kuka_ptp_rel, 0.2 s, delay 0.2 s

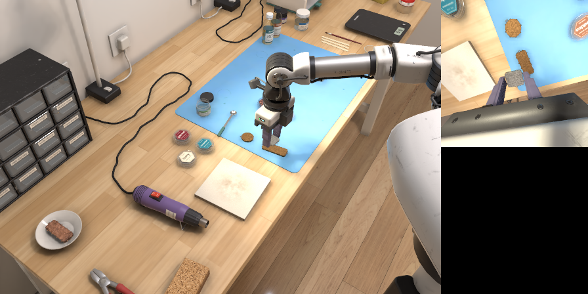R joints 32 102 -97 108 -81 81 35, 687 175 82, 0 -1 -100, 64 -77 1, 37. Torso joints 590. Camera -66 450 886, 67 -12 -73, -17 -99 0

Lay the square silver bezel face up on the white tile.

PTP_REL {A1 -5.04, A2 0.06, A3 -0.29, A4 1.08, A5 -0.19, A6 -0.47, A7 6.06}
GRIP(26.9)
